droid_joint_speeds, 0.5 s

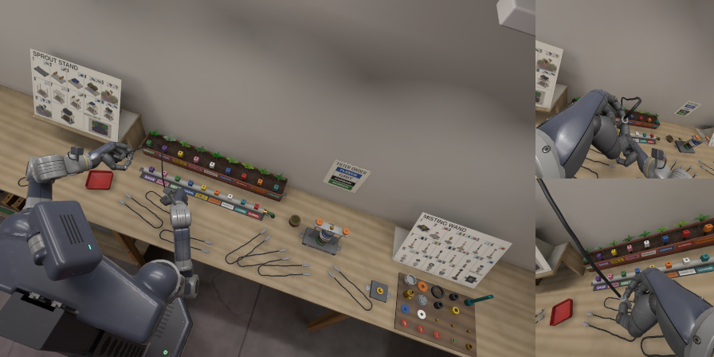R joints 12 19 -28 122 23 -89 68, 449 -16 225, 5 78 -63, 93 -26 -25, 2, tips 18 34 106, 18 57 108, 7 45 63, -10 43 56, -22 42 51. L joints 35 82 -30 125 68 -98 106, 413 51 500, 22 -82 -53, -97 -26 0, 1, tips 16 -34 106, 19 -55 107, 7 -45 63, -10 -43 56, -22 -41 51. Torso joints 568. Base. Camera -73 -445 1471, 53 4 -85, 30 -94 15

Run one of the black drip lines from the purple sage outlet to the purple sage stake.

[0.00, 0.00, 0.00, 0.00, 0.00, 0.00, 0.00, 0.99, 0.000, 0.000, 0.000, 0.000, 0.000, 0.000, 0.000, 0.000, 0.000, 0.000, 0.000, 0.000, 0.000, 0.000, 0.000, 0.00, 0.00, 0.00, 0.00, 0.00, 0.00, 0.00, 1.00, 0.000, 0.000, 0.000, 0.000, 0.000, 0.000, 0.000, 0.000, 0.000, 0.000, 0.000, 0.000, 0.000, 0.000, 0.000, 0.000, 0.000, 0.294, -0.002]
